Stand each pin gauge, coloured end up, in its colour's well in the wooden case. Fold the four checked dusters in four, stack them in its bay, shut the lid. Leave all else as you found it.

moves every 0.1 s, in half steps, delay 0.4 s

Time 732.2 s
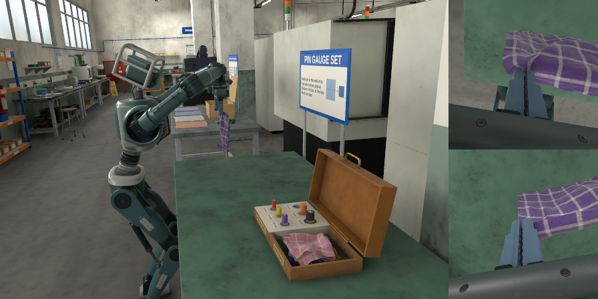C515 R492573688500600500486500599002e464530620 L485572738499600500515500401002e440537795

hold
hold
hold
hold
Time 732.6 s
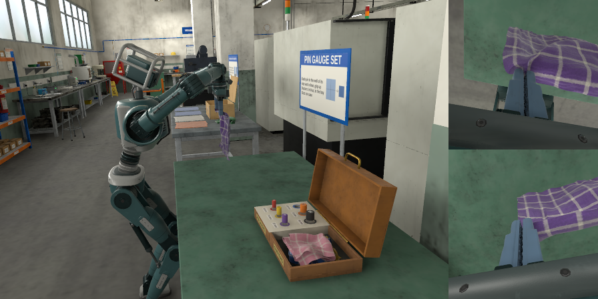C515 R492573688500600500486500599002e464530620 L485572738499600500515500401002e440537795

hold
hold
hold
hold
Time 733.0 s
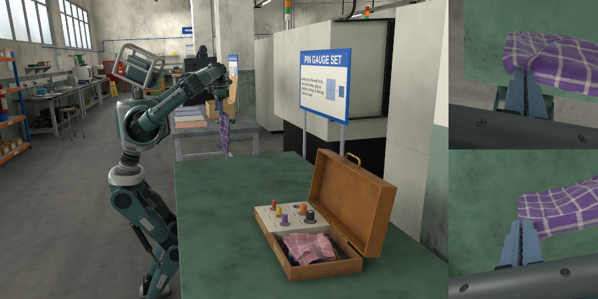C515 R492573688500600500486500599002e464530620 L485572738499600500515500401002e440537795

hold
hold
hold
R520514501 L516514506
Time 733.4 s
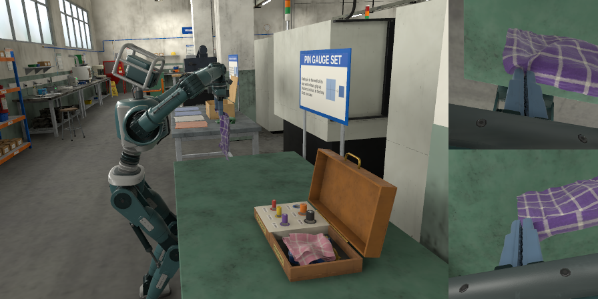C515 R492573688500600500486500599002e464530620 L485572738499600500515500401002e440537795

R537524504 L533524509
R545530505 L541532510
R545530505 L541532510502500499500
R543530506 L541532510
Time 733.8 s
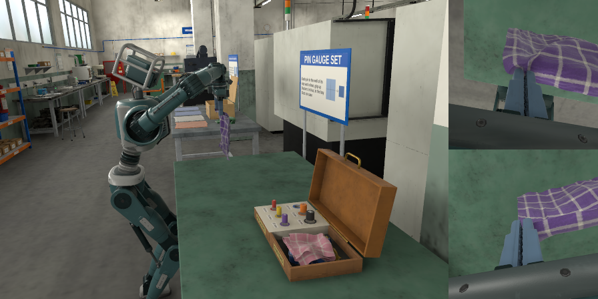C515 R493574689500600500485500599002e465530621 L486573738500600500515500401002e441537795

R543530506500498500500 L541532510
R545530505 L541532510
R544532503 L541530510
R544530503 L541532510
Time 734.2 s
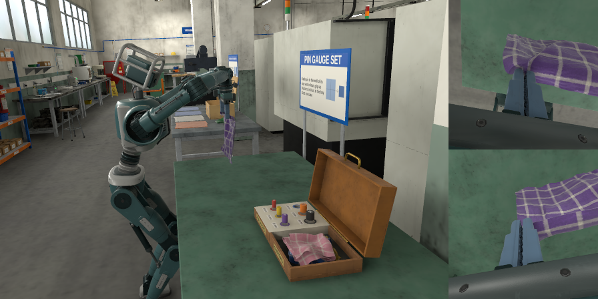C515 R501580690500600499485501599002e468534624 L494579739500600500515500401002e444541792

R539532504 L536532509502500499500
R517536500 L515538507
R492542496 L490542502e496510515
R478542493 L476544500
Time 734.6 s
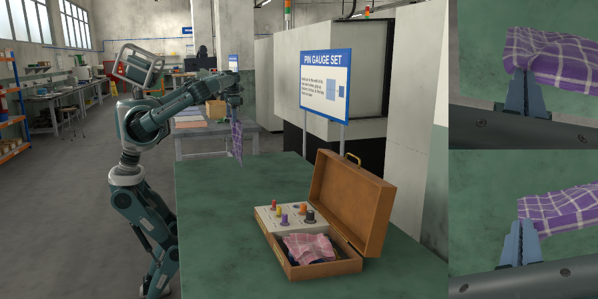C515 R510586691499600500484500599002e471538628 L503585740500600500515500401002e448544790

R475542493 L473542499
R473538492e496502481 L473538499
R473532492 L472532498
R470526492 L470528499
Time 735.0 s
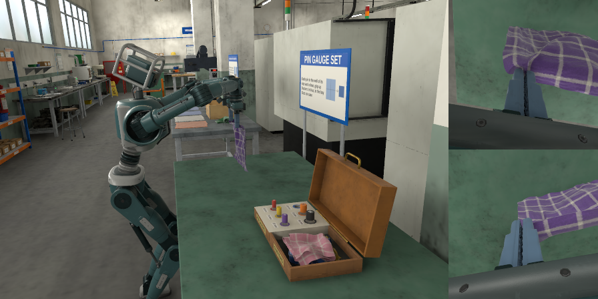C515 R510593691500600500484500599002e472541627 L502593740500600500515500401002e448547791

R470528492 L468528500
R471528491 L468528500
R471528491 L467528499
R470526492 L467528499
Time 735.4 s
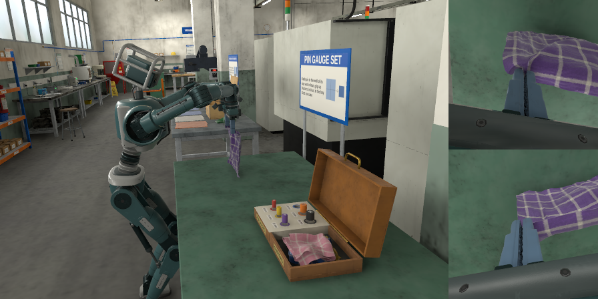C515 R504600690500600500484500599002e471542623 L496599739500600500515500401002e446549795

R470528492 L468528500
R470532492 L468534500
R471538491499500498500 L467540499502500499500
R470542492 L467542499
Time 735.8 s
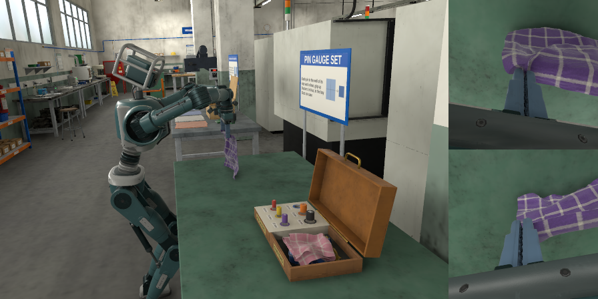C515 R496605689500600500484500599002e471543619 L489605738500600500515500401002e444551799

R469544490499500498500 L467542499502500499500e492506513
R469542490499502498500 L467542499503500498500
R470542492499502498500 L467542499
R470542492498500497500 L467544499502498499500
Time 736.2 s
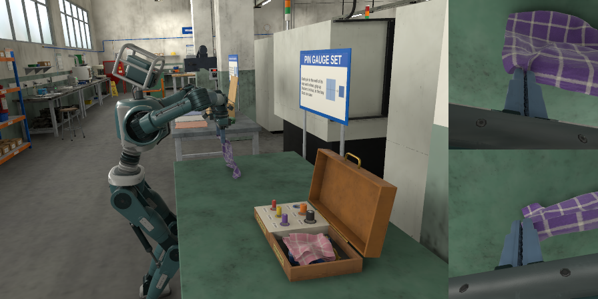C515 R491612688501600500484500599002e471544617 L483611737501600500514499401002e443554802

R470542492 L466544500502498499500
R469542490499500498500 L466542500
R469542490499500498500 L467542499502500499500
R469544490 L467544499502500499500
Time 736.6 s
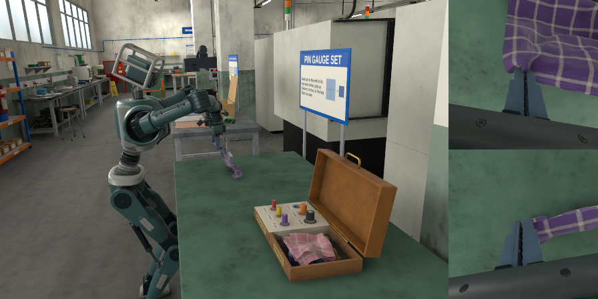C515 R484620687502600500485500599002e471546615 L477619736503600500515500401002e442556803

R469542490499500498500 L466544500503500498500
R469542490e505510507 L466542500
R469542490499502498500e506508508 L466542500
R469538490498502497500 L466540500502500499500
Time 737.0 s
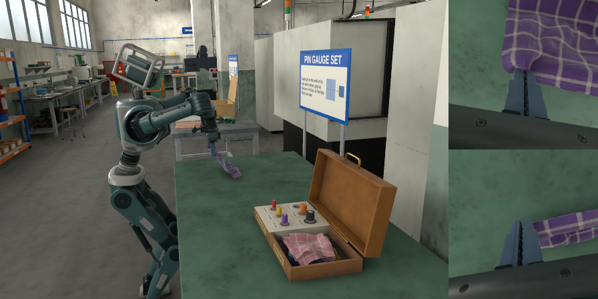C515 R477628686504600501484500599002e472549615 L470628735504600500514499401002e442559805

R470536492 L466536500
R469536490499500498500 L466534500502498499500
R469534490499500498500 L467536499
R469534490 L466536500503500498500
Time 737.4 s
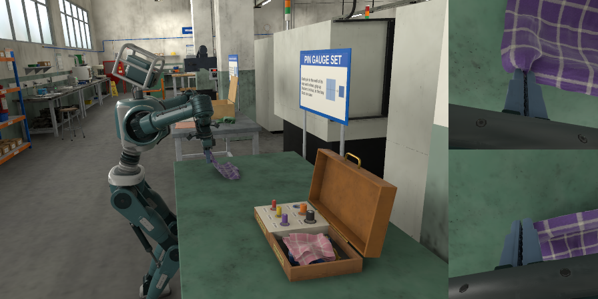C515 R471636685505600501485500599002e473551616 L463636734506600500514499401002e443563805

R470534489499500498500 L467534501
R469534490499500498500 L466534500e507514495
R469534490 L467534499503498500500e509516491
R469534490496500498500e511516519 L466536500e511518492
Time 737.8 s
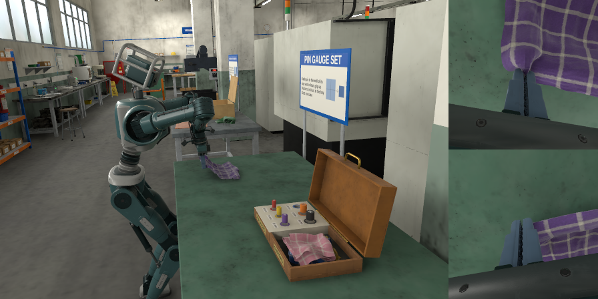C515 R464643684507600501485500599002e475554617 L457642733507600500514499401002e443567805

R469534490e510520522 L466534500502500499500
R470532492e509524520 L466530500
R471528491e508524514 L467528501
R481516491e504512509 L478518503
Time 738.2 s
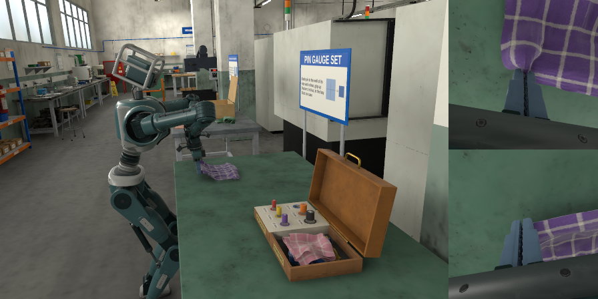C515 R457650682508600501484500599002e476559620 L450650732508600500515499401003e445570803

Re502504503
L495502503504498502500
L496502505
hold
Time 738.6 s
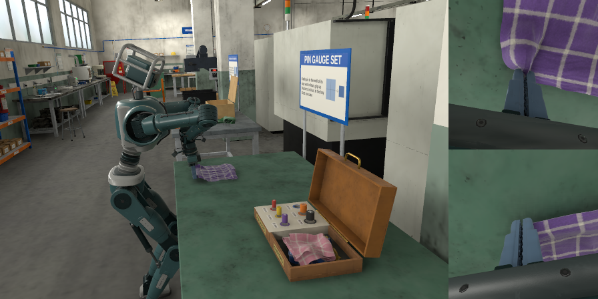C515 R453654682509600501484500599002e478563623 L445654731509600500514499401003e446574802

R498504497 L493504505
R488512494 L483512504503500500500
R479520490 L475520503
R483516493 L480516502
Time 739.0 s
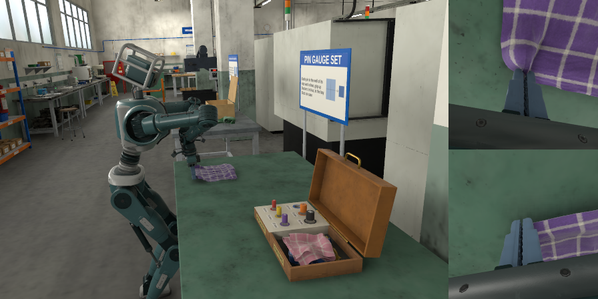C515 R453654682508600501484500599002e478563623 L445654731509600501515499401003e446574802

L488508504
hold
hold
R500500500500500500500 L500500500500500500500
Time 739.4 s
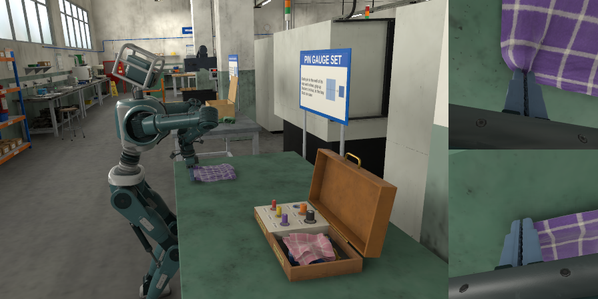C515 R450657681508600501484500599002e479565624 L442656731510600501514499401002e447576801

hold
hold
hold
R500500500500500500500 L500500500500500500500
hold
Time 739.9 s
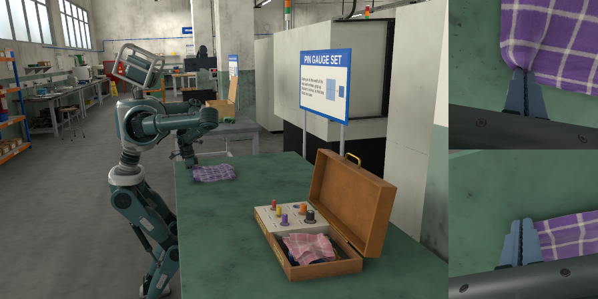C515 R450657682509600502484499599002e479565624 L443656731510599500514499401002e447576801

hold
hold
R500500500500500500500 L500500500
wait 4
R500500500500500500525 L498500501500500500525
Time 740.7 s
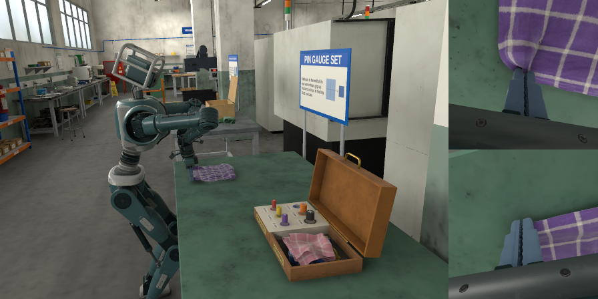C515 R450656682509600503484499599002e478565624 L443656730510599500514499401002e447576801

hold
hold
R500500500
hold
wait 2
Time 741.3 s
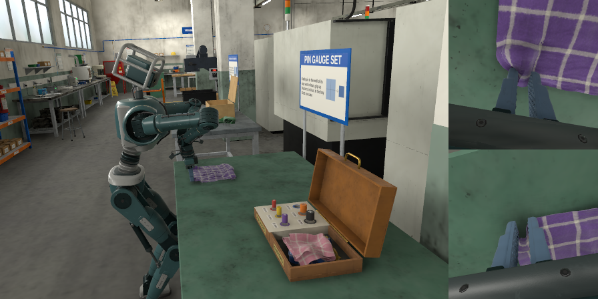C515 R450656682509600503484499599023e478565624 L443656731510599500514499401024e447576801

hold
R501482492495502503500 L494486509501498509500
R501462484492502510500 L490468517503496515500
R501452484494502512500 L491456516501496516500
R502454489495502511500 L495456511500498514500
R503470493497500507500 L497472507
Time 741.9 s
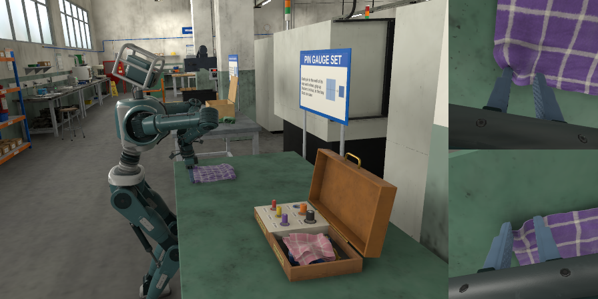C515 R450655681508600501485500599027e478564624 L442655731508600501514499401027e446575802

R502488499 L500490503500500503500
hold
hold
hold
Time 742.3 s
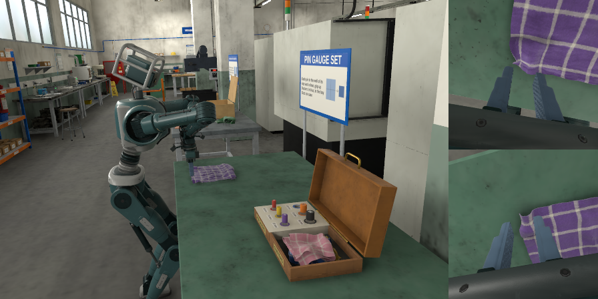C515 R450646679501600498486502599027e476558618 L441646734499600501516502401027e443569805

hold
R510492500500486500514e496486498 L510492503500486500514
R518482502500470500500e493478493 L519482503500470500500
R525478504500464500500e492478489 L525478504500464500500
R524478503501464502500e491482487 L523478506500464500500
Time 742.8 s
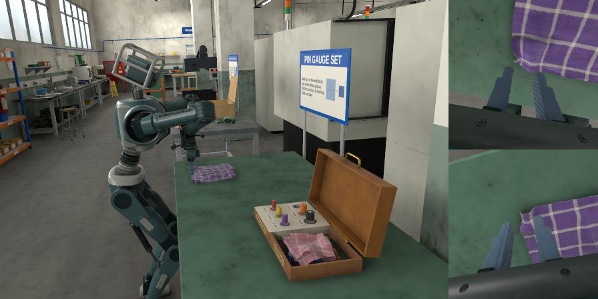C515 R450646679500600498485502599027e476558618 L441646734499600501516501401027e443569805

R524478503501464502500 L523478506499464498500
R524478503500464500500 L522478504499464498500
R524478503500464500500 L524478503502466499500
R525478504502464499500 L525478504502466499500
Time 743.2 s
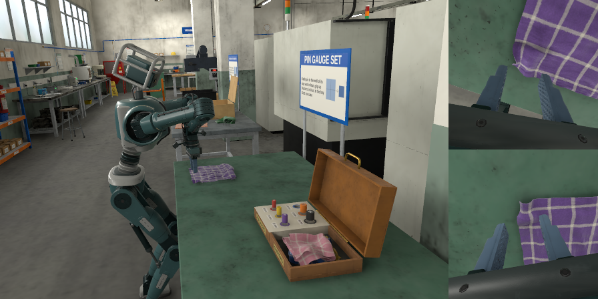C515 R455641679500600498460501591041e474553616 L446642735498600501542502409041e442567807

R524478503502464499500 L525478504500466500500
R522478504500464500500 L523476506499464498500
R522478504500464500500 L523478506499464498500e496482498
R524478503500464500500 L523478506500464500500e498482497
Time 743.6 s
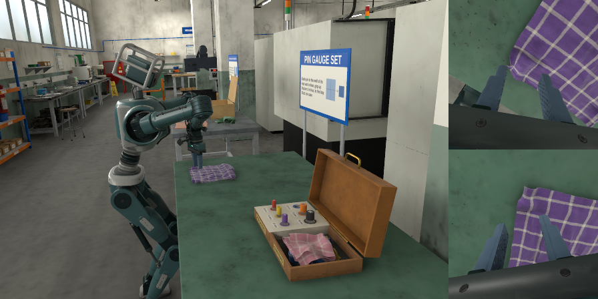C515 R460637680500600499440501580041e472551614 L451638736499600501561502421041e441565807

R524478503500464500500 L524478503500466500500
R524478503500464500500 L522478504500466500500
R522478504500464500500 L523478506500464497500
R524478503500464500500e495490496 L523478506500464497500
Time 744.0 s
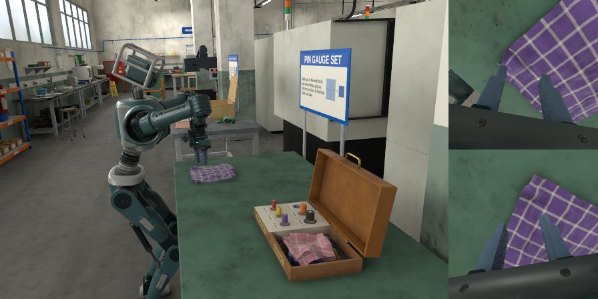C515 R466632680501600499419501559041e471550612 L457632737498600500581502442041e440562808

R524478503500464500500 L525478504500466500500
R524478503500466500500 L524478503500466500500
R522478504500466500500 L522476504500466500500
R522478504500464500500 L523476506500464497500
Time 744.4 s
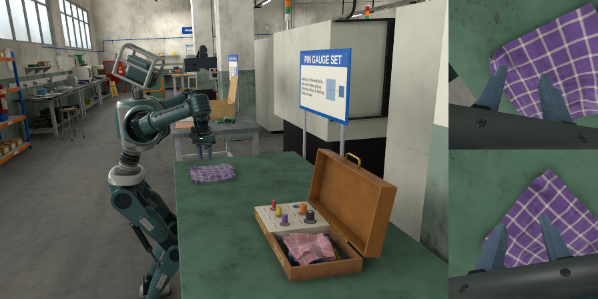C515 R471627681501600500406501535041e470549611 L462628738499600500594501465041e439560808

R525478504500464500500 L523478506500464497500
R524478503500464500500 L525478504500466500500
R524478503501464502500 L524478503500466500500
R521480502501466502500 L522480504499468498500
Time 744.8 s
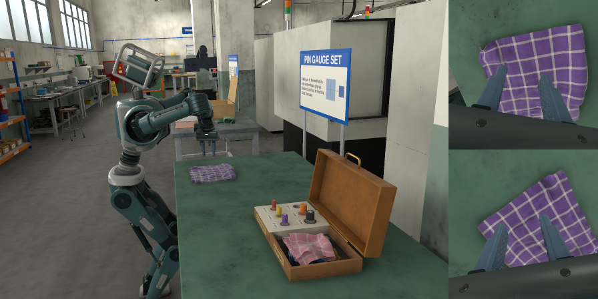C515 R475623682500600500400500510041e470548610 L467623739500600500600500490041e439558808

R514488502500478500500 L514488502500480500500
L504496502500492500500
hold
hold
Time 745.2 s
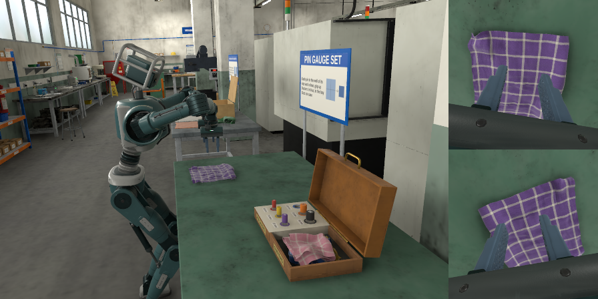C515 R480619682500600500401500487041e470548610 L471619739500600500599500512041e439556807

R502538506e508510511 L498538501e504508499
R504578512500498500500e519528523 L498578504502498499500
R504596517500496500500e524540527 L499596506500496500500
R505594518502496499500e523546530 L499594506500494500500
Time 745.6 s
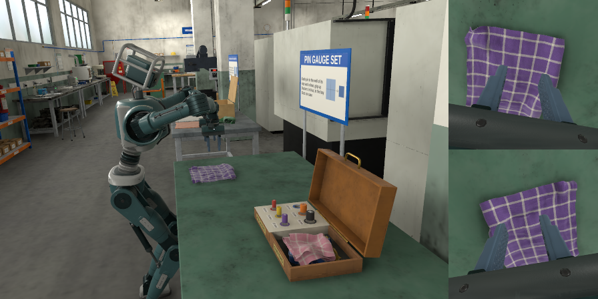C515 R480618682500600500401500484041e470548610 L472618739500600500599500516041e439556807

R504594517502496499500e521546527 L496594505
R505590514 L496590505502496499500
R504568509500498500500 L500568503
R501544504 L500544500
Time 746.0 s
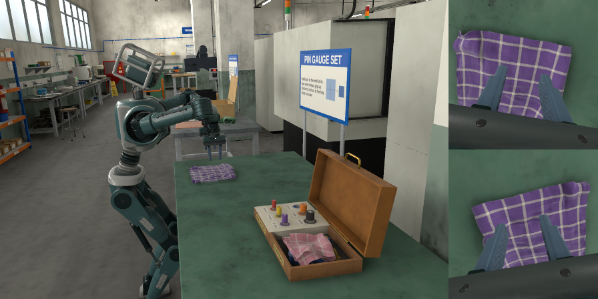C515 R481636685500600500402500482041e474556615 L471636740500600500598500518041e441563807

R500532500 L500532500
R500532500 L500530500
R500532500 L500530500
R500530500 L500528500
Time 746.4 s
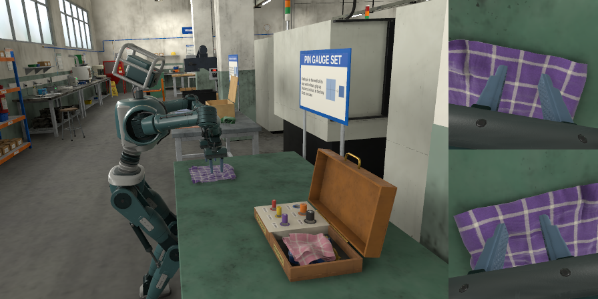C515 R482652687500600500402500480041e477564620 L471652741500600501598500520041e443570805

R500520500 L498518501
hold
hold
hold
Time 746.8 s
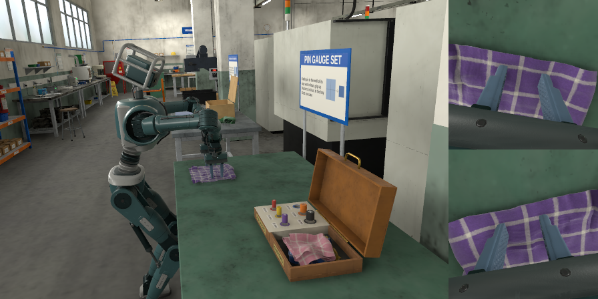C515 R482658687500600500402500480041e478568621 L471657741500600501598500520041e444574805

L502502499
R500502500 L502504499
R500506500 L500504500
R500506500 L498506501
R500506500 L500506500
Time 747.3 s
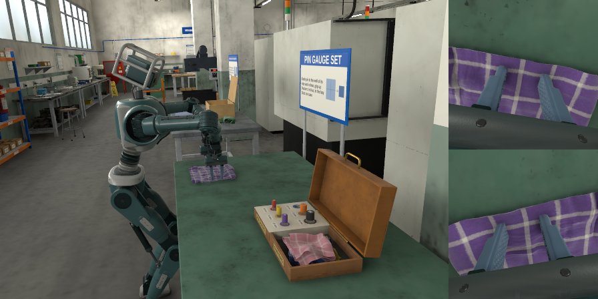C515 R482659687500600500402500480041e478568621 L471658741500600501598500520041e444574805

R500506500 L500506500
hold
hold
hold
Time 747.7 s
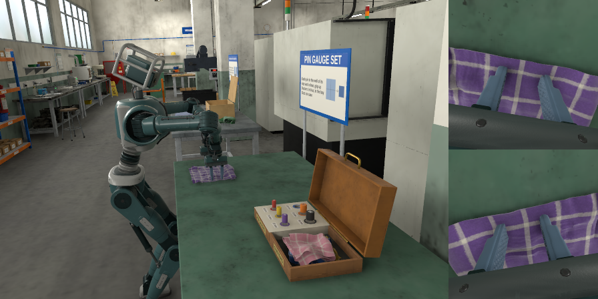C515 R482659687500600500402500480041e478569621 L471659741500600501598500520041e444575804

hold
R500506500500500500490 L500506500500500500490
R500506500500500500490 L500506500500500500490
R500506500500500500490 L501506502499500498490
R502504499500500500490 L501506502499500498490
R502504499500500500490 L501506502500500500490
R502506499500500500490 L500506500500500500490
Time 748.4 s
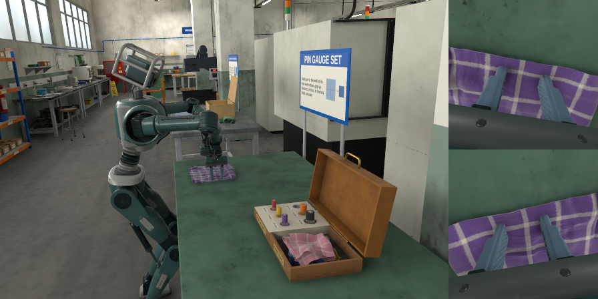C515 R482659687500600500402500480032e478569622 L471659741500600501598500520032e444575804

R500506500500500500490 L500506500500500500490
R499506498500500500493 L501506502500500500494
R499506498500500500494 L501506502500500500495
hold
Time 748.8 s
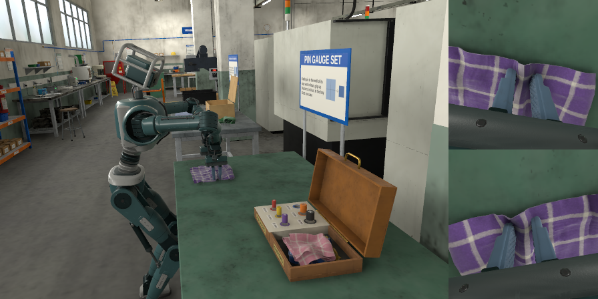C515 R482659687500600500402500480017e478569622 L471659741500600500598500520016e444575805

R502504499
hold
R502506499
hold
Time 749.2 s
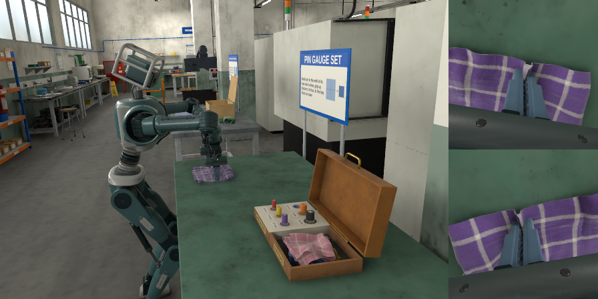C515 R482659687500600500402500480003e478569622 L471659741500600500598500520003e444575805

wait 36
R502508499
hold
hold
R502500499 L500498503501500502500
R500494497 L500492503
R502488499 L500486500
R499480498 L499480498
R492468496 L493468497
R484454494 L488454496
R479446495 L484446494
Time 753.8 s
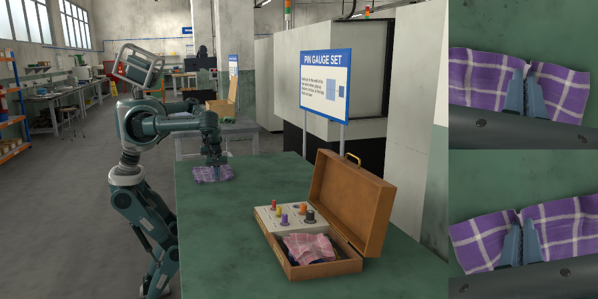C515 R482658687500600500402500480003e478568621 L471657741500600500598500520003e444574805

R479444495500502500500 L481444494
R480446492 L483446493500502500500
R480446492 L483446493
R474446491500502500500 L480446492501502502500
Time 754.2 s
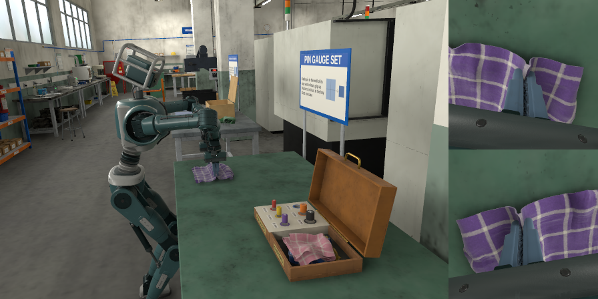C515 R480651686500600500402500480003e477563618 L469650740500600500598500520003e442570807

R469446490e487464485 L474446491e493466500
R468446489498502501500e485464486 L473444489500502500500
R469446490e485468486 L473444489
R468446489500502500500e483470483 L471446491500502500500
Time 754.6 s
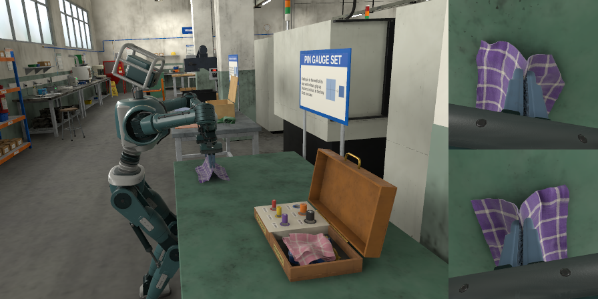C515 R475637685501600500402501481003e474557614 L465637739500600501598500519003e440564808

R468446489e482470481 L470444489500504500500
R468446489500502500500e481470484 L472444488
R470448489 L473448489
R481468494 L484468494500502503500
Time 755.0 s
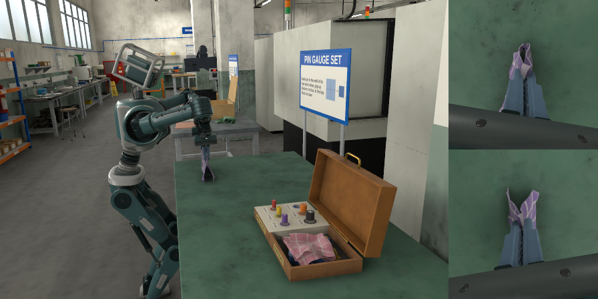C515 R469627683500600500402500482003e471550611 L460626737500600501598500518003e438557808

hold
R500500500
L500502500500500500500
R500500500
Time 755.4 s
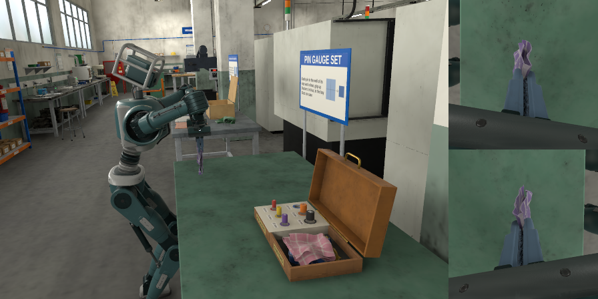C515 R462616681501600501401501484003e467545608 L454615735500600501599500516003e437552808

hold
hold
hold
hold
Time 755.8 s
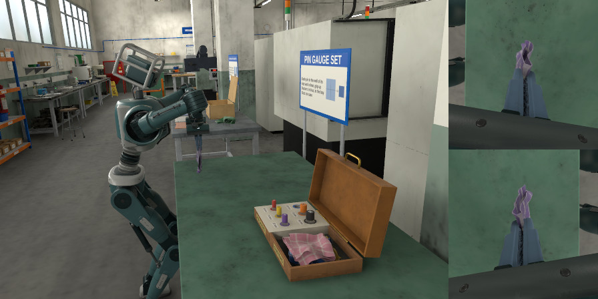C515 R462616681500600500401501484003e467545608 L453615735500600501599500515003e437552808

hold
hold
hold
hold
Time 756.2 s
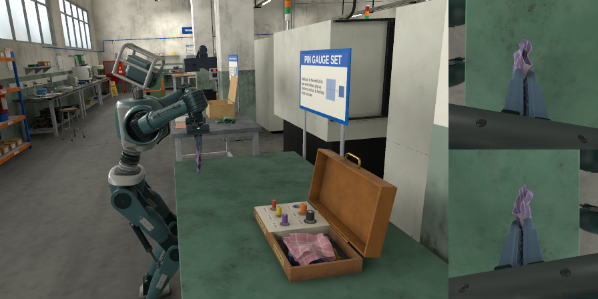C515 R462616681500600500401501484003e467545608 L453615735500600501599500515003e437552808

hold
hold
hold
hold
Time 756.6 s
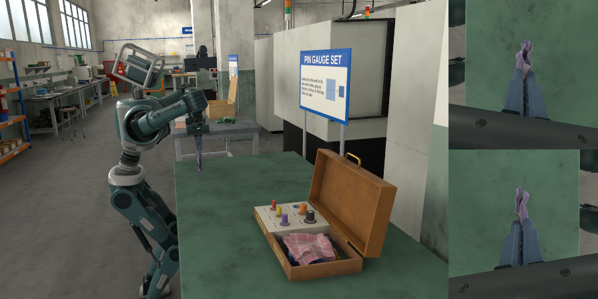C515 R462616681500600500401500484003e467545608 L453615735500600500599500515003e437552808

hold
hold
hold
hold
